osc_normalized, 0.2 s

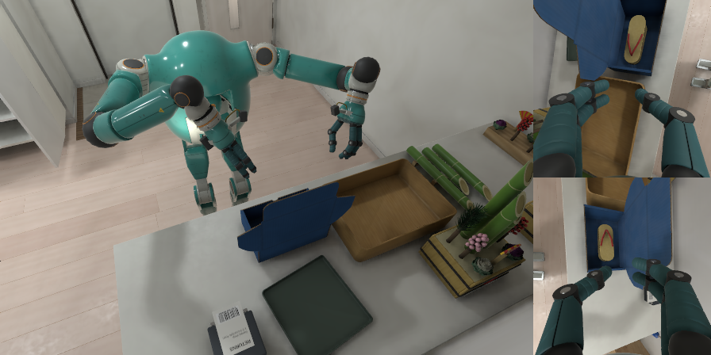R 581 21 324, 32 43 -84, 92 8 39, 28, tips 0 -23 146, 12 22 147, -12 22 147. L 547 320 264, 37 -36 -86, -93 -21 -31, 36, tips 0 27 146, 12 -26 147, -12 -26 147. Base. Camera 1093 -94 897, -61 21 -76, 31 95 1

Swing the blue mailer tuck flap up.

[0.229, 0.109, 0.047, 0.000, 0.000, 0.000, 0.56, 0.000, 0.000, 0.000, 0.000, 0.000, 0.000, 0.000, 0.000, 0.000, 0.252, 0.009, -0.051, 0.000, 0.000, 0.000, 0.44, 0.000, 0.000, 0.000, 0.000, 0.000, 0.000, 0.000, 0.000, 0.000, 0.000, 0.000, 0.000]
